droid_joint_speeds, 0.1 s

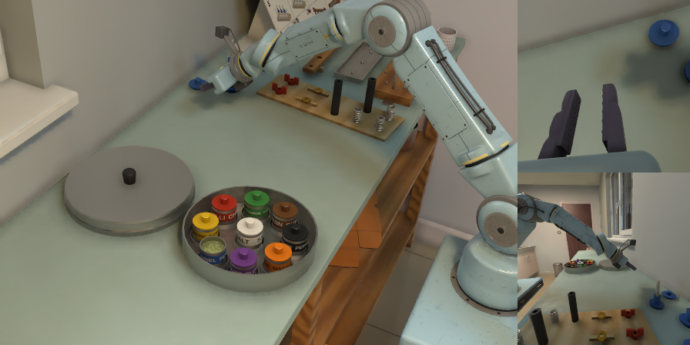R joints 19 46 4 80 68 11 97, 789 -177 97, 78 -3 -62, -4 -100 0, 26. Torso joints 430. Camera 77 1107 920, 33 -73 -59, -89 -44 5

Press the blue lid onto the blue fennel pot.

[-0.49, 0.44, -1.16, -0.77, -0.42, 0.48, 1.12, 0.64, 0.000]
